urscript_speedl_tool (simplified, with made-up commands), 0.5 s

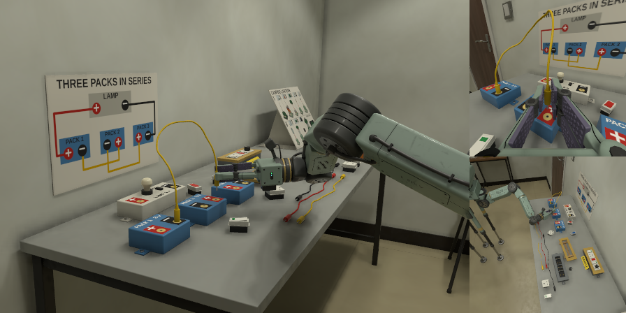R -27 281 1074, -99 8 -7, -8 -1 100, 12. Base. Camera 388, 0 21 98, 100 -2 0

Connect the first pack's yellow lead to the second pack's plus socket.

speedl(in_tool([-0.020, -0.001, 0.000, -0.02, 0.03, 0.00]), a=5)
rq_move(255)
set_base([0.000, 0.000, 0.000])
